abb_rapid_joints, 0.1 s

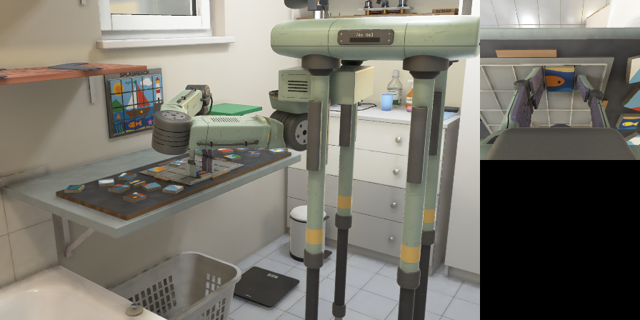R joints -62 94 78 134 -101 -96 117, 562 -30 47, 0 0 -100, 18 98 0, 59. Torso joints 617. Base. Camera -276 1239 490, 46 -85 -26, -88 -47 -2
MoveAbsJ [-62.1,94.1,77.7,134.1,-101.4,-96.0,117.2], vmax, fine, tool0;
g_MoveTo 58.5;
Set_torso [617.0];
Set_base [0.0,0.0,0.0];

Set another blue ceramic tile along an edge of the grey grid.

MoveAbsJ [-62.1,94.3,77.2,133.9,-101.9,-96.2,117.2], vmax, fine, tool0;
Set_base [-0.2,0.1,0.0];
